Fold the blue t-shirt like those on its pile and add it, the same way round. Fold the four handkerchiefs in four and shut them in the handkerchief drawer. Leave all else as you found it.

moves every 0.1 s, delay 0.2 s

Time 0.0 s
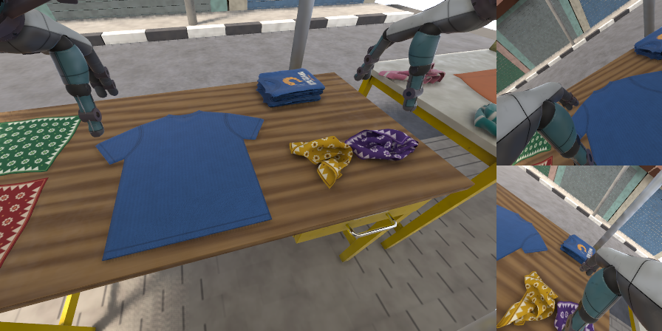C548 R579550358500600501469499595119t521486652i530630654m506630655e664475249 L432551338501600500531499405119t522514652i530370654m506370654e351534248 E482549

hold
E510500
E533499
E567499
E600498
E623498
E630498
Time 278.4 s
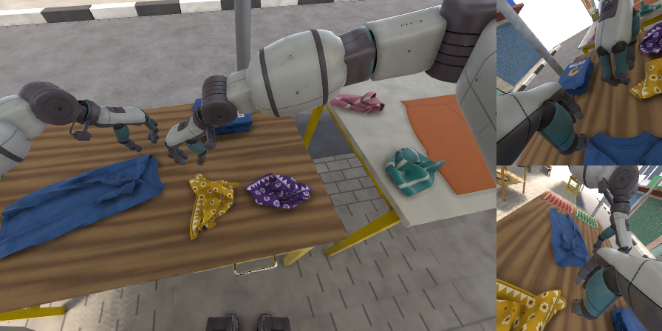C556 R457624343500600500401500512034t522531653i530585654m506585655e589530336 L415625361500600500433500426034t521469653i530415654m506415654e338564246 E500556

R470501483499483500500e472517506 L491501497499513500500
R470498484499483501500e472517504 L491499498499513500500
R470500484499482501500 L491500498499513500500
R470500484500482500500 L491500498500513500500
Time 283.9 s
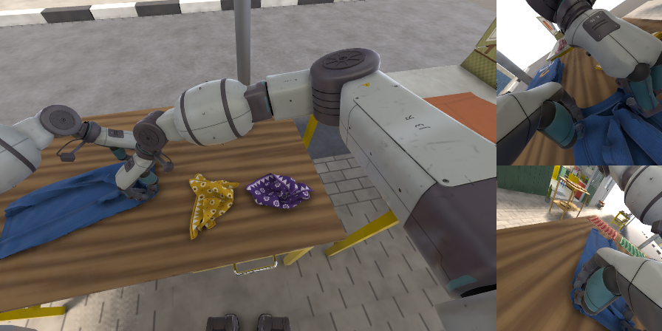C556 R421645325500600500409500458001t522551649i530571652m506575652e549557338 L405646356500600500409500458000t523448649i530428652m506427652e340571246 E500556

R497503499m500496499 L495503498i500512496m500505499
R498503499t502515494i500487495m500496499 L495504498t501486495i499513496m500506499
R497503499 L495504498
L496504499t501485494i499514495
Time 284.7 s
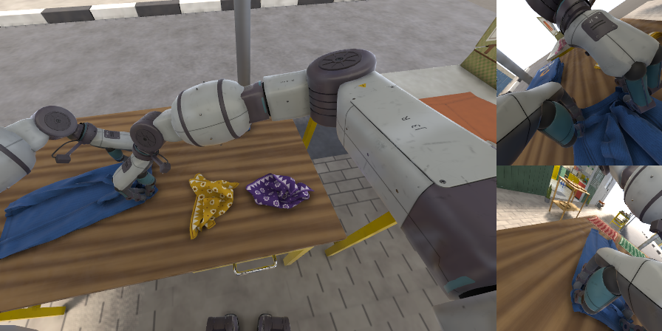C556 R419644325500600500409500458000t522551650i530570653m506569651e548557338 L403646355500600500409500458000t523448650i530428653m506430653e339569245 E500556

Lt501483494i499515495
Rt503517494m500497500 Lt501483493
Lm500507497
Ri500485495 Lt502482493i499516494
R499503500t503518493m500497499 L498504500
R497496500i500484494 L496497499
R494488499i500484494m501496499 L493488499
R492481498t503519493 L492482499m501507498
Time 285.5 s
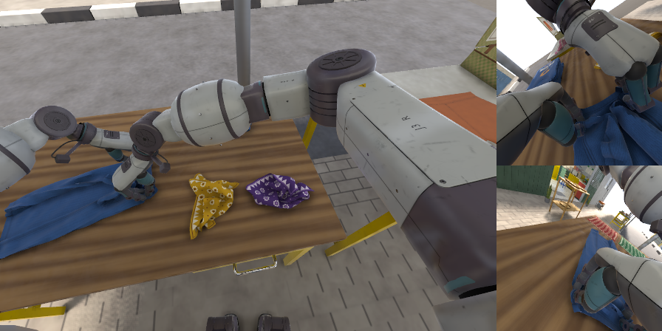C556 R419644325500600500409500458000t522551650i529569654m506568652e548557338 L403646355500600500409500458000t523448651i530429654m505431653e339569244 E500556

R492478497 L492479498i500517494
R493478497i499483493e495485502 L493478497t502481492
R493479498t503520492m500496498e495485502 L494479498m501507497
R493480499 L493480498i499517493
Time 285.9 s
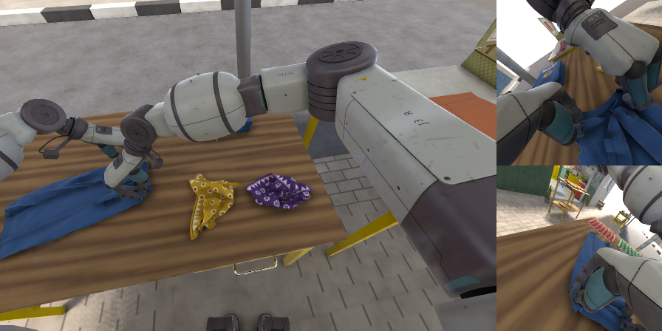C556 R416638324500600500409500458000t522551651i530570654m507567652e547554338 L400639354500600500409500458000t523448651i530429654m506432653e338565242 E500556

R493481499e498496500 L493481499t501480492
R496487500e499501500 L495486499
R498495499e500503500
R500500500
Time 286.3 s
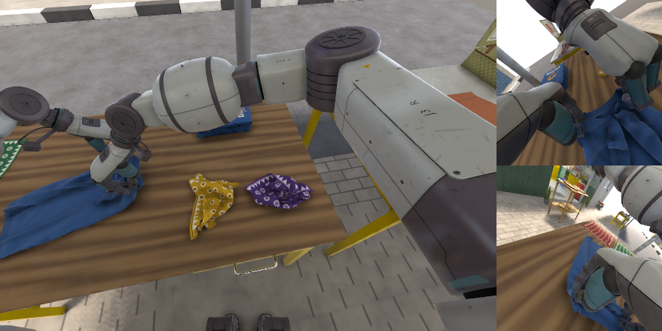C556 R413629323500600500409500458000t522552651i530570654m506567652e545549339 L397630353500600500409500458000t523448651i530430654m506432653e336560241 E500556

Lm500507497
hold
hold
hold
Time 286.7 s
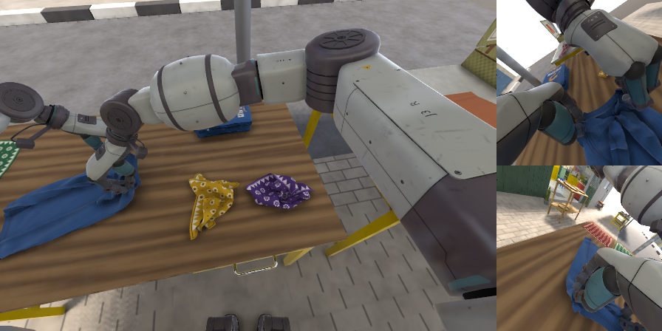C556 R413627323500600500409500458000t522552651i530570654m506567652e545549339 L397629353500600500409500458000t523448651i530429654m506432654e336559240 E500556

hold
R495493503e498505499 L497492504
R491486506e496513497 L494484507
R489483507e494517496 L492480509500501500500
R489484507e493515497 L492482508
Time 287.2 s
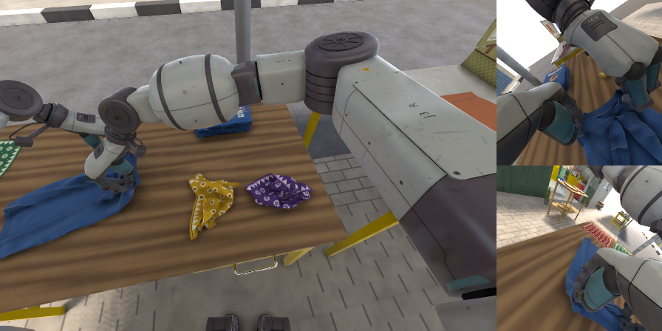C556 R412625324500600500409500458000t522552651i530570654m506567652e544550339 L396626354500600500409500458000t523448651i530429654m506432654e336559241 E500556

R489484507e491507498 L493481509
R489482507e490497499 L492480509
R488478507e489489500 L490477508
R488477506e489488500 L489476506
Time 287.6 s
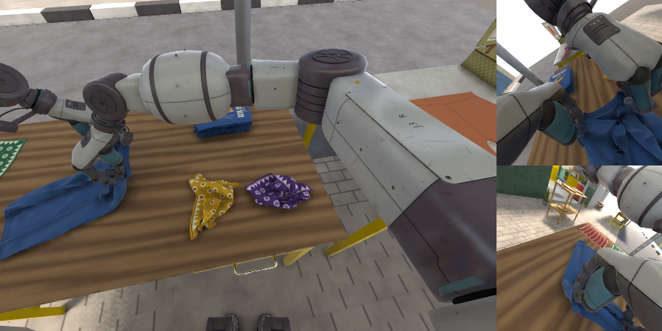C556 R407618326500600500409500458000t522552651i530570654m506567652e541556337 L393619357500600500409500459000t523448651i530429654m506432654e336559243 E500556

R487475506e489487500 L488475506
R488475507501501500500e489486500 L488474507
R488475506e488486500 L489475507
R487474507e488486499 L488474507500501500500
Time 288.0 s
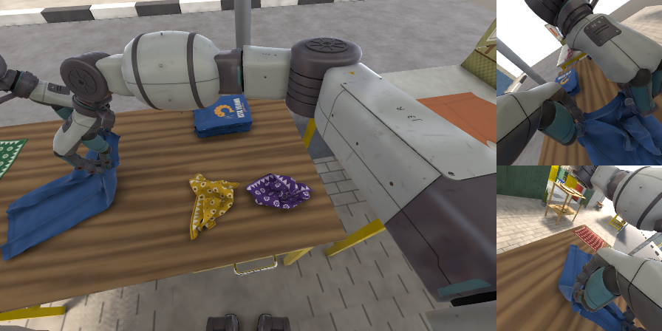C556 R402609329500600500409500458000t522552651i530570654m506567652e536551337 L388609360500600500409500459000t523448651i530429654m506432654e336558245 E500556

R487475507e487484499 L488475507
R487475507500501500500e487479499 L488475507
R487475506e488479498 L488475506
R488474507e488482497 L488474506
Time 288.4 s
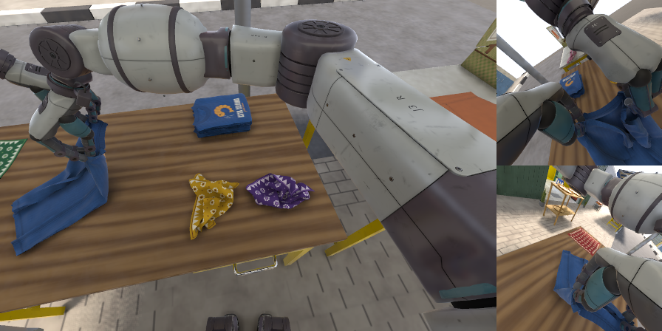C556 R397597332500600501409500459000t522552651i530570654m506567652e531545337 L383598363500600500408500460000t523448651i530429654m506432654e337557247 E500556

R488475505e487486497 L488475506
R488475506e487488497 L488475507
R487475507500501501500e487488497 L488475507499501500500
R488475508e487486496 L490475508
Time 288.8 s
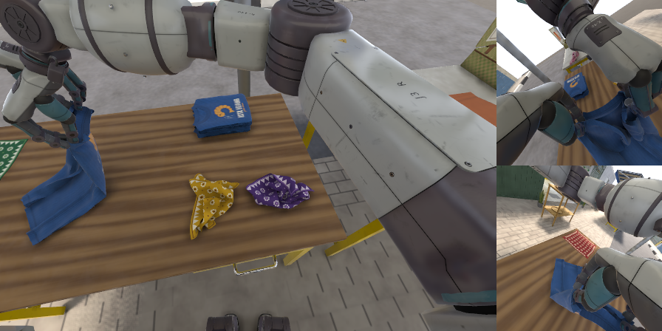C556 R392587335500600500409500460000t522552651i530570654m506567652e526537336 L378587366500600500408500460000t523448651i530429654m506432654e337556251 E500556

R496479513500501500500 L496479513500501501500
R502482518500502500500 L504482519500502501500
R506485522 L509485523
R506485523500502500500e503485500 L509484525500502501500
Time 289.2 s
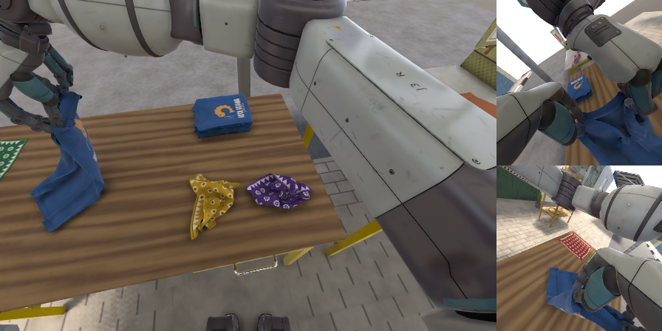C556 R388578339500600500408500461000t522552651i530570654m506567652e521533335 L375578371500600500408500461000t523448651i530429654m506432654e340556258 E500556

R506485523500502500500e502477500 L508484524500502501500
R505483522500502500500e501480499 L508483522500502500500
R505484521500502500500 L508484521500502500500
R505484521501502500500 L508484522
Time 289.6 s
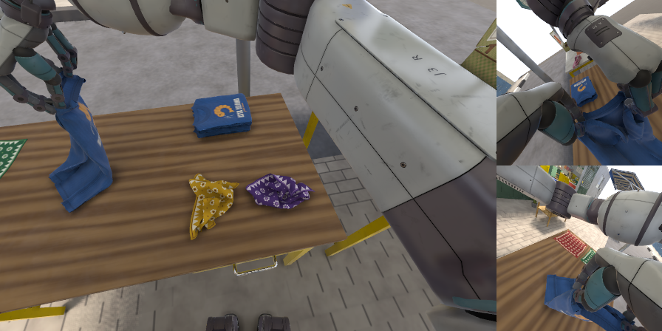C556 R391571348500600500407500463000t522552651i530570654m506567652e522526334 L378571380500600499407500464000t523448651i530429654m506432654e345558271 E500556

R506485522501502500500 L508485523500502501500
R506484523500502500500 L508484524501502501500
R506485522500502500500 L508484523501502500500
R506485521500502500500 L508485522500502500500
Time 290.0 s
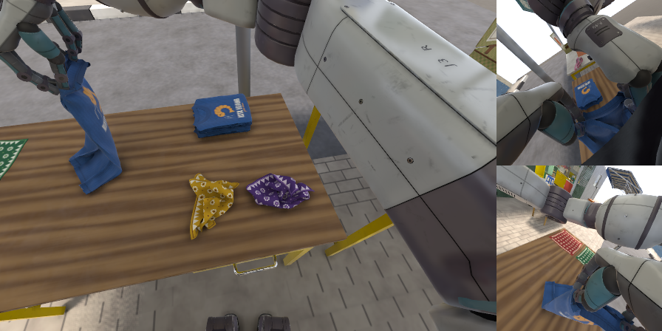C556 R393564358500600500406500466000t522552651i530570654m506567652e521523334 L382564390500600499406500467000t523448651i530429654m506432654e352556283 E500556

R510489518500503500500e503491501 L512489519500502501500
R515494516 L518493517501502501500
R518496516501502500500 L521496515
R518495515501502500500 L521495515500502500500e512493515
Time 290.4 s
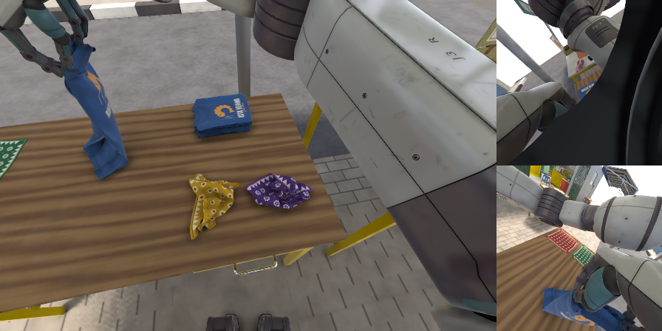C556 R397559366500600500405500469000t522552651i530570654m506567652e521520334 L386559398500600499405500470000t523448651i530429654m506433654e360553295 E500556

R518496515500502500500 L520496515500502500500
R517497514500502500500 L519496516501502500500
R517496515500502499500 L520497516501502501500
R518496515500502499500 L519496515500502501500
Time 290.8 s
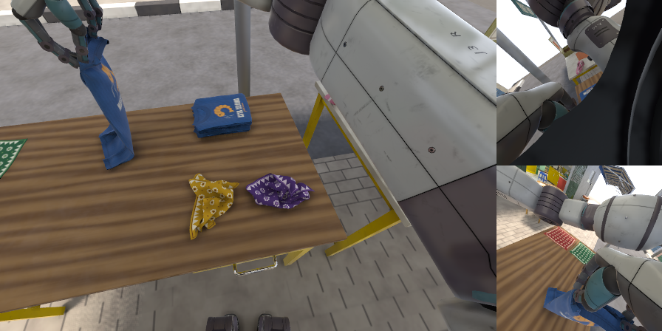C556 R404557372499600500404499472000t522552651i530570654m506567652e527520335 L394557405500600499404500472000t523448651i530429654m506433654e365550301 E500556

R518496514500502500500e511496503 L520495515500502500500
R518496515500502500500e512496502 L520496515
R518495515500502500500e512497502 L520496515501502500500
R516497513500502500500e511500502 L519497514
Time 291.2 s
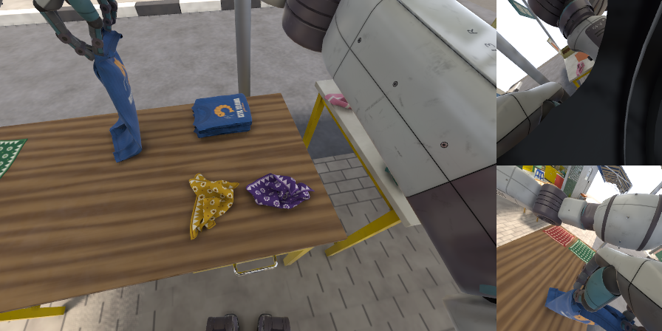C556 R411556378500600501403500475000t521552651i530570654m506567652e532519336 L403556411500600499403500475000t523448651i530429654m506433654e372548308 E500556

R510498509e507499501 L511498509
L505497504500501500500
hold
hold
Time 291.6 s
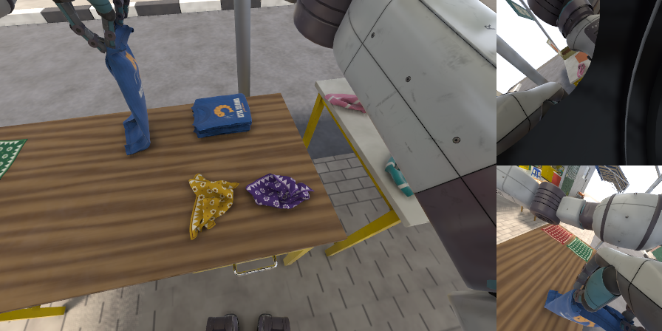C556 R417554383500600501403500477000t521552651i530570654m506567652e536518337 L409554416500600500403500477000t523448651i530429654m506433653e377546313 E500556

hold
L500501500
R502500500
L501501500
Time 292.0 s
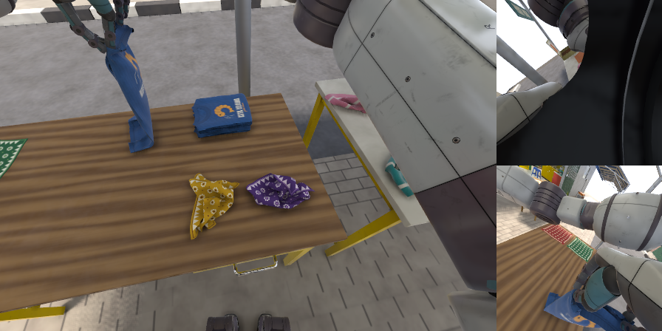C556 R417554383500600501403500477000t521552651i530570654m506567652e536518337 L409554416500600500403500477000t523448651i530429654m506433653e378545314 E500556

hold
hold
hold
hold
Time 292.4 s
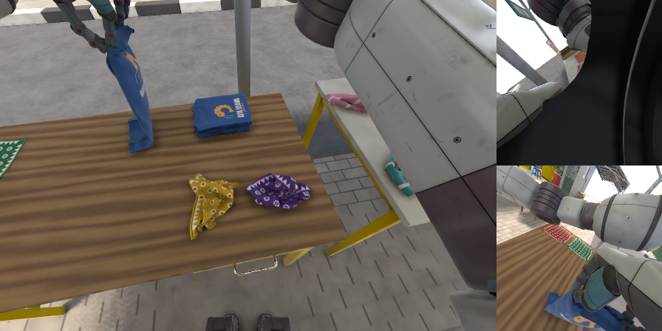C556 R417554383500600501403500477000t521552651i530570654m506567652e536518337 L409554416500600500403500477000t523448651i530429654m506433653e378546314 E500556

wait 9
R508500502 L508499502
R516499505499501500500 L516499505
R521498507 L521498506
R521498506 L522498506
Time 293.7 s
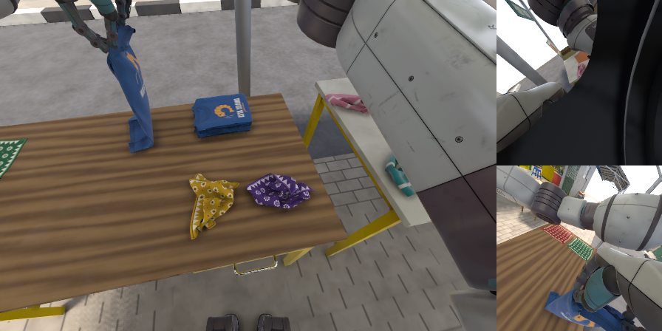C556 R419554383500600501403500477000t521552651i530570654m506567652e538518338 L411554417500600500403500477000t523448651i530429654m506433653e379546315 E500556

R520499505 L520498505
R519498505500501500500e517497502 L519498505501501500500
R518498505e517496501 L519498505
R519497506 L520498505
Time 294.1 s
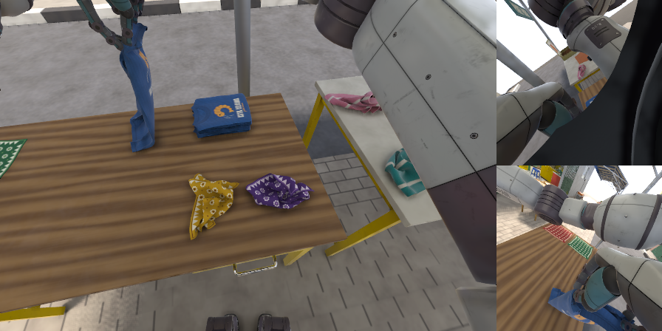C556 R427554386500600500403500478000t521552651i530570654m506567652e544519339 L419554419500600500403500477000t523448651i530429654m506433653e383546317 E500556

R520500506 L521498506
R520499507 L521498506
R519499506499501500500 L520498506
R519498505 L519498505500501500500
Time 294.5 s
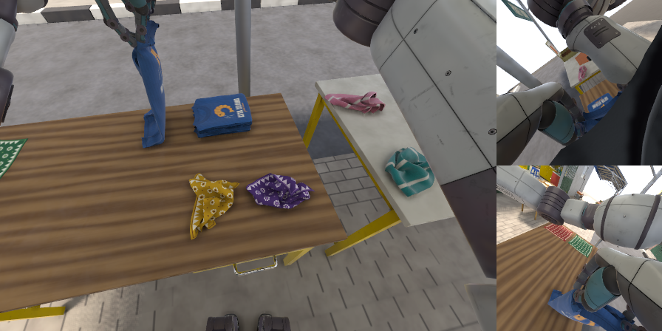C556 R435553388500600500402500478000t521552651i530570654m506567652e552519339 L428553421500600500402500478000t523448651i530429654m506433653e387545320 E500556

R519498505e514496500 L519497505
R519498505e515496499 L520498505
R520498505 L521499505
R520500505 L520500505e509497505
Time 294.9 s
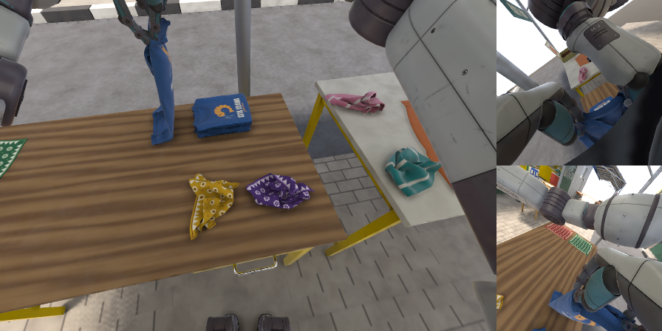C556 R443552390500600499402500479000t521552651i530570654m506567652e558519339 L436552424500600500402500479000t523448651i530429654m506433653e392545323 E500556

R521500506 L520500505e509497505
R520500505 L521499505e510497505
R520500505 L521500505
R520499505 L520499505
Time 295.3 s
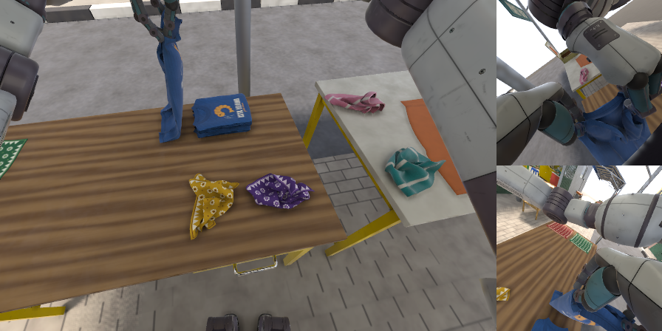C556 R452552392500600499402500479000t521552651i530570654m506567652e564519339 L445552426500600500402500479000t523448651i530429654m506433653e396544326 E500556

R520499505 L520499505
R521500505500501499500 L520500505
R520500505 L520499505
R520500505e515499497 L520500504
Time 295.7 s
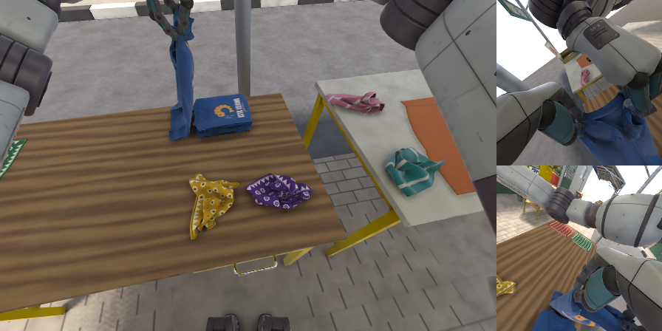C556 R460552395500600499402500479000t521552651i530570654m506567652e571520339 L453552428500600500402500479000t523448651i530429654m506433653e401543328 E500556

R520500505e513499498 L520499505
R520499505e514500497 L521500505
R521500505e513502498 L521499505
R521500505e514501497 L520500505
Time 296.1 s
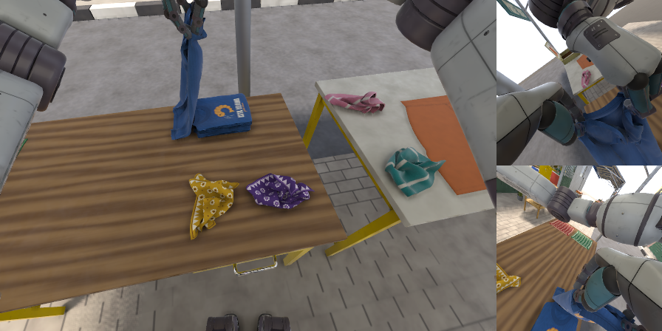C556 R469552397500600500402500480000t521552651i530570654m506567652e577520338 L462552430500600500402500479000t523448651i530429654m506433653e407542331 E500556

R520500505e513501497 L520500505
R519499505e512501497 L518500504
R512499503e507501498 L512499502
Re503500499
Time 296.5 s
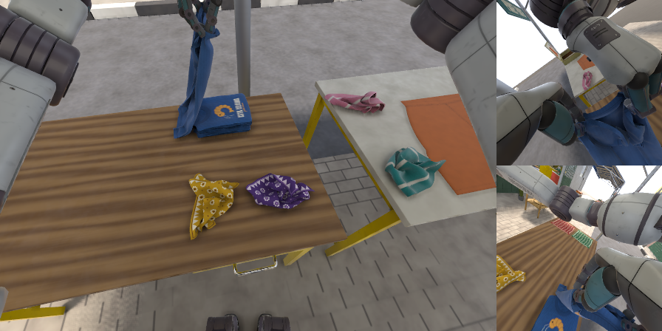C556 R477552399500600500402500480000t521552651i530570654m506567652e582521337 L470552432500600500402500479000t523448651i530429654m506433653e413541333 E500556

hold
hold
L500499501
hold
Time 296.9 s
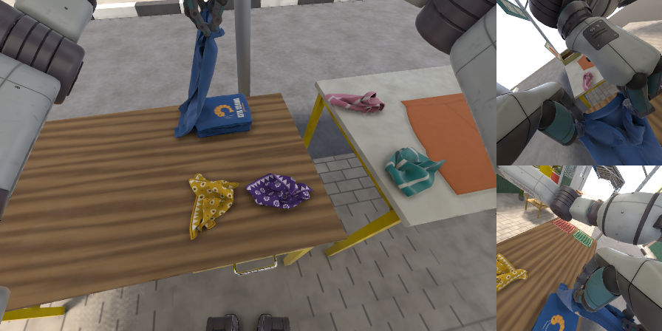C556 R479552399500600499402500480000t521552651i530570654m506567652e584521336 L472552432500600500402500479000t523448651i530429654m506433653e415540334 E500556

hold
hold
hold
hold
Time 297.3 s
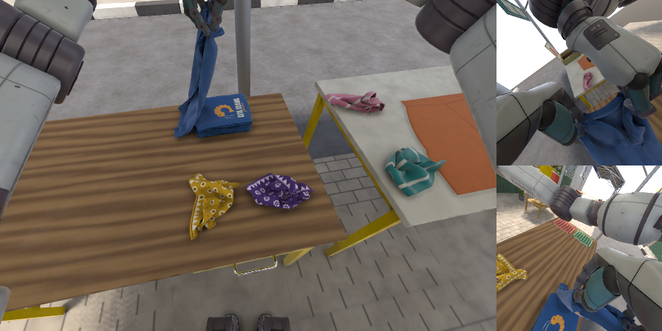C556 R479552399500600499402500480000t521552651i530570654m506567652e584521336 L472551433500600500402500479000t523448651i530429654m506433653e415540334 E500556

hold
hold
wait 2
R503499498 L503500499
R506498497 L506501497
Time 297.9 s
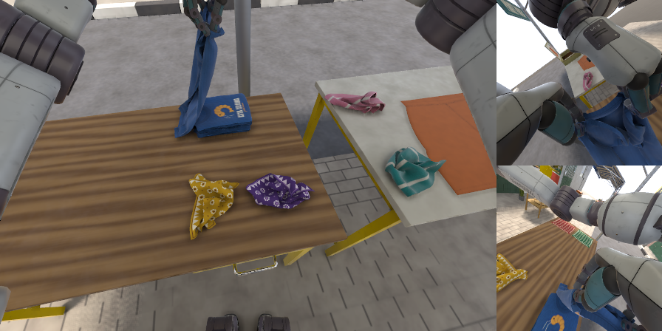C556 R479552399500600499402500480000t521552651i530570654m506567652e584521336 L472551433500600500402500479000t523448651i530429654m506433653e415540334 E500556

R508497497500499501500 L508501497
R507496497 L508500497500500499500
R507496497 L508500497
R507497497 L507501498
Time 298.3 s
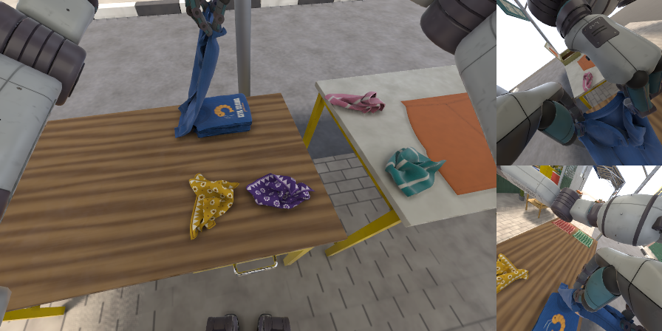C556 R481551398500600500402500479000t521552651i530570654m506567652e586521336 L474552432500600500402500479000t523448651i530429654m506433653e415541334 E500556

R508498499 L508501500
R510499501 L510501501
R511500502 L511500502
R511500502 L511500502
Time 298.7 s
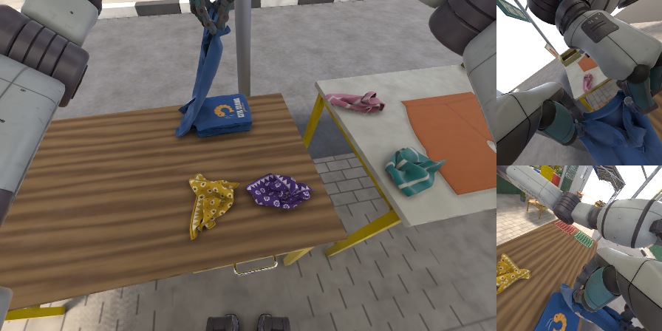C556 R484550397500600500402500479000t521552651i530570654m506567652e589521335 L477552431501600500402501479000t523448651i530429654m506433653e416542334 E500556

R510500502e507497497 L510500502
R510500502 L510500501
R510500502 L510499501
R509500502501500500500 L510500502
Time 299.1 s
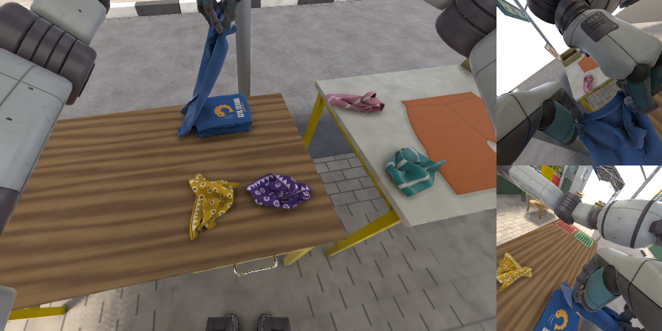C556 R489550398499600500402499479000t521552651i530570654m506567652e592521334 L482552432501600500402501479000t523448651i530429654m506433653e419541335 E500556

R506500501 L507500502
hold
R500500500
hold
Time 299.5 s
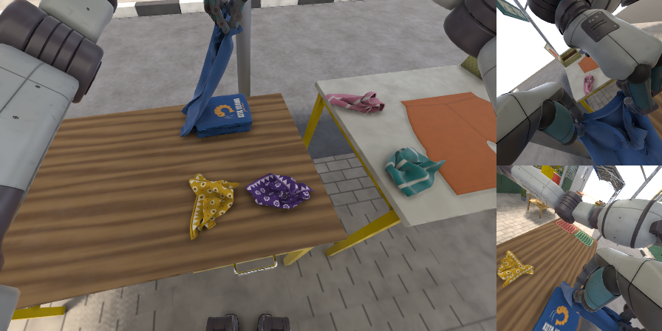C556 R492550399499600500402500479000t521552651i530570654m506567652e594521334 L486552433501600500402501479000t523448651i530429654m506433653e422541336 E500556

hold
hold
L500499500
hold
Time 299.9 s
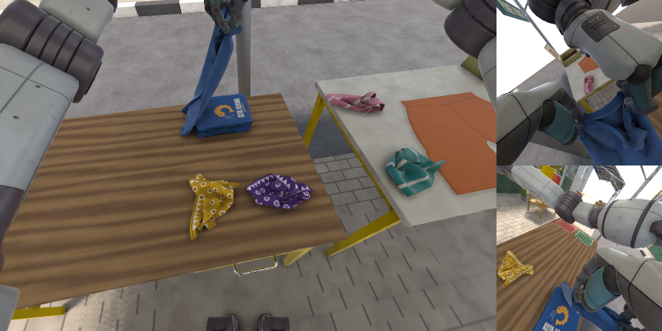C556 R492550399500600500402500479000t521552651i530570654m506567652e594521334 L486552433501600500402501479000t523448651i530429654m506433653e422541336 E500556

hold
hold
hold
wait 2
R502495500 L501496500
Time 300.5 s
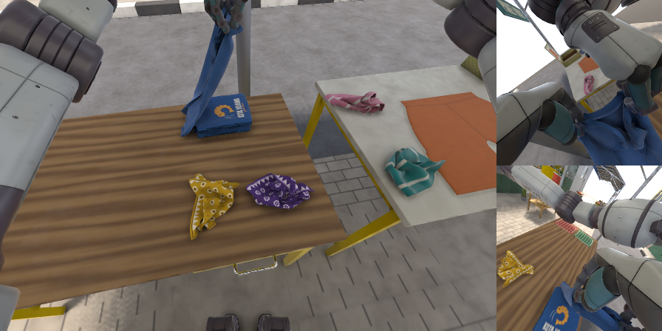C556 R492550399500600500402500479000t521552651i530570654m506567652e594521334 L486552433501600500402501479000t523448651i530429654m506433653e422541336 E500556

R503490500 L503492499
R503488500 L503489499
R503489499 L503490499
R503489500 L503490500
R503488500 L503491500500501501500
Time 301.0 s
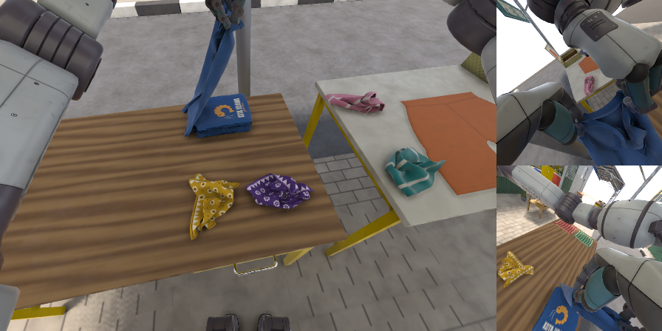C556 R493547399499600500402500479000t521552651i530570654m506567652e594520333 L486549432501600500402501479000t523448651i530429654m506433653e423539336 E500556

R503489500499500499500 L503491500
R503489500 L503490499
R503489500e499490499 L503489499
R503488500 L503490500
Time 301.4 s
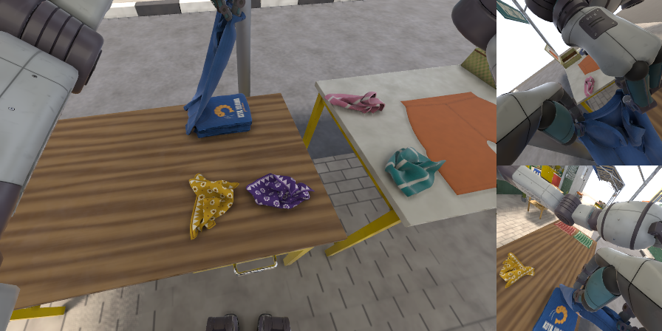C556 R494542399500600500402500479000t521552651i530570654m506567652e594518333 L487545432500600500402500480000t523448651i530429654m506433653e425536337 E500556

R503488500 L503491500
R503490500 L503491500
R502494500 L502494500e501492501
hold
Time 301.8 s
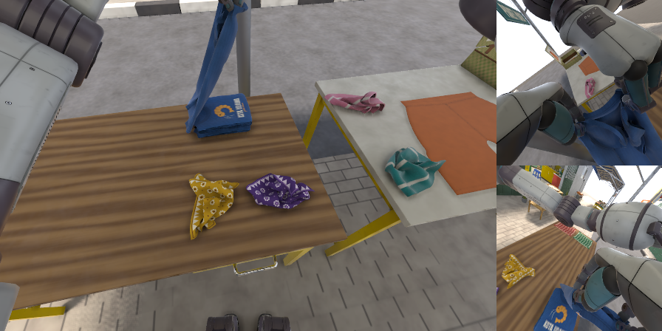C556 R496537399500600500402500479000t521552651i530570654m506567652e594515333 L489541432500600500402500480000t523448651i530429654m506433653e426533337 E500556

hold
hold
hold
R500499500
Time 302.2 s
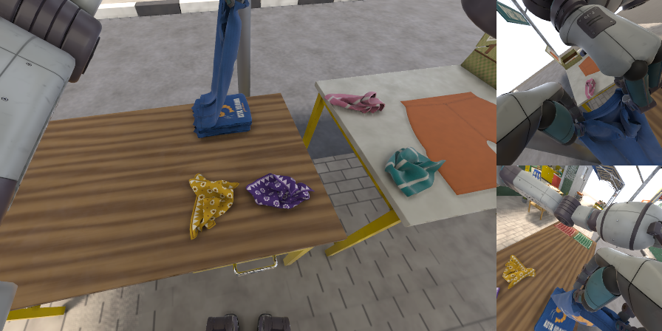C556 R496536399500600500402500479000t521552651i530570654m506567652e594514333 L489540432500600500402500480000t523448651i530429654m506433653e426532337 E500556

hold
R499498500
R499499500 L499500500499500500500
hold
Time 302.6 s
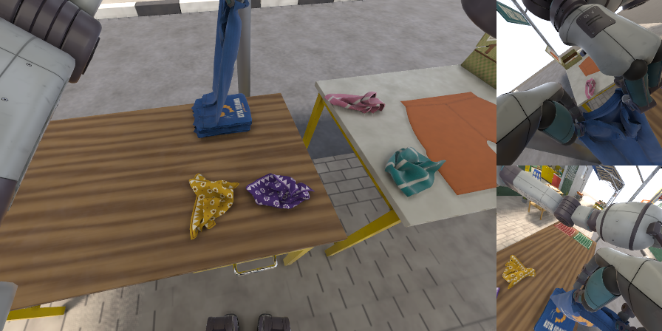C556 R496536399500600500402500479000t521552651i530570654m506567652e594514333 L489540432500600500402500480000t523448651i530429654m506433653e426532337 E500556

hold
hold
hold
hold
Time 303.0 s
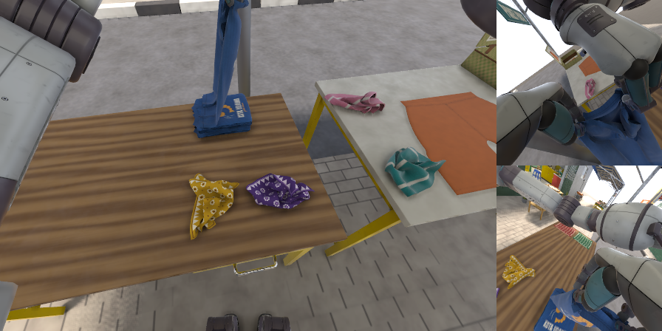C556 R496536399500600500402500479000t521552651i530570654m506567652e593514333 L489540432500600499402500480000t523448651i530429654m506433653e427531337 E500556

hold
R504506501500501500500 L504506501
R507513503 L508512503
R510518504 L511516505
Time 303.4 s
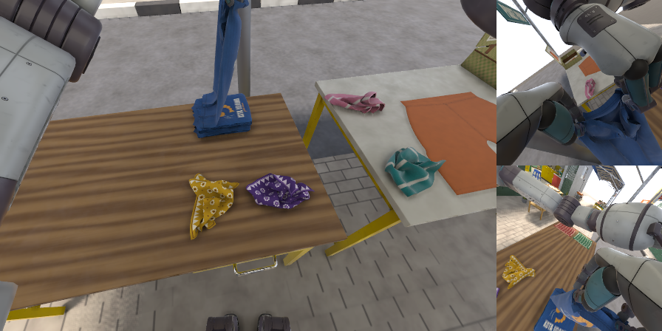C556 R496536399500600500402500479000t521552651i530570654m506567652e593514333 L489540432500600499402500480000t523448651i530429654m506433653e427531337 E500556

R510517504 L511515505
R509516504 L509515504501501500500
R508516503501501500500e509507498 L508514503
R508516503e510507497 L508514504
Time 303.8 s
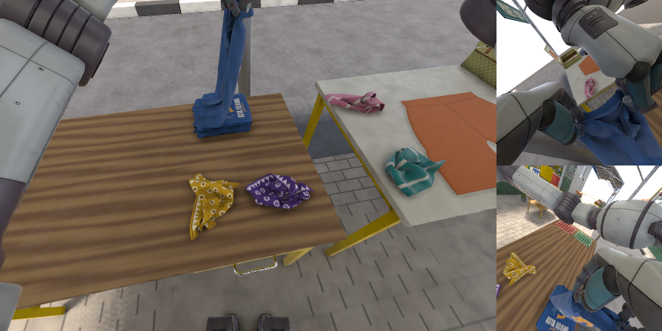C556 R499542400500600500402500480000t521552651i530570654m506567652e596518332 L493545434500600499402500480000t523448651i530429654m506433653e429534337 E500556

R510515503e508507498 L509515504
R510516504e506508498 L511514504
R509516504e506508498 L510516504
R508517503e506509498 L509516504
